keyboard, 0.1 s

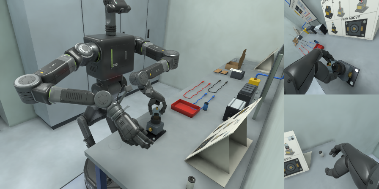R 47 466 540, 70 69 18, 25 1 -97, 48, tips 15 15 124, 24 78 125, 6 78 125, -10 40 66, -22 39 60. L 107 513 805, 0 100 0, -96 0 -28, 41, tips 14 -19 124, 23 -76 126, 6 -75 125, -10 -43 56, -22 -42 51. Base. Camera 1516, 3 46 89, 100 -6 0

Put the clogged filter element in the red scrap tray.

L> r1 s1 q7 x15
